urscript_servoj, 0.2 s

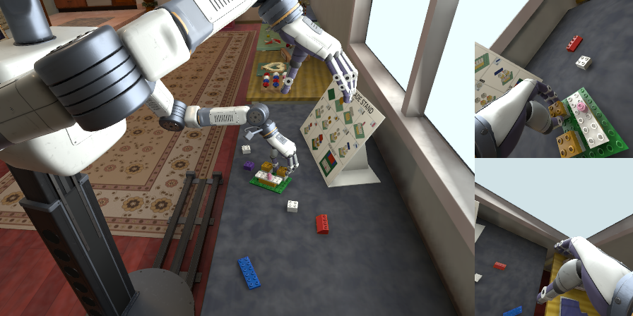R joints 109 3 -84 71 -109 88 -113, 618 75 492, 0 0 -100, 100 0 0, 96, tips 15 -12 123, 21 106 124, 4 106 125, -13 107 122, -28 104 102. L joints -1 33 7 95 45 -61 -20, 505 396 45, 2 0 -100, -97 25 -2, 25, tips 15 -25 124, 24 -65 125, 6 -65 125, -10 -42 56, -22 -41 51. Torso joints 760. Base. Camera 663 -511 734, -28 77 -57, 95 31 -6
servoj([1.8968, 0.0592, -1.4679, 1.2377, -1.8984, 1.5426, -1.9753]) # right
rq_move(0) # right
set_thumb([0.015, -0.012, 0.123]) # right
set_index([0.021, 0.106, 0.124]) # right
set_middle([0.004, 0.106, 0.125]) # right
set_ring([-0.013, 0.107, 0.122]) # right
set_little([-0.028, 0.104, 0.102]) # right
servoj([-0.0124, 0.5676, 0.1160, 1.6576, 0.7775, -1.0626, -0.3502]) # left
rq_move(187) # left
set_thumb([0.015, -0.025, 0.124]) # left
set_index([0.024, -0.065, 0.125]) # left
set_middle([0.006, -0.065, 0.125]) # left
set_ring([-0.010, -0.042, 0.056]) # left
set_little([-0.022, -0.041, 0.051]) # left
set_torso([0.760])
set_base([0.000, 0.000, 0.0000])

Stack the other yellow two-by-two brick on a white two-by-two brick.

servoj([1.8974, 0.0577, -1.4676, 1.2343, -1.8979, 1.5429, -1.9772]) # right
servoj([-0.0131, 0.5694, 0.1163, 1.6613, 0.7787, -1.0686, -0.3458]) # left
rq_move(223) # left
set_thumb([0.016, -0.029, 0.123]) # left
set_index([0.023, -0.064, 0.125]) # left
set_middle([0.006, -0.064, 0.125]) # left
set_ring([-0.010, -0.043, 0.056]) # left
set_little([-0.021, -0.041, 0.051]) # left
set_base([0.000, 0.000, 0.0002])
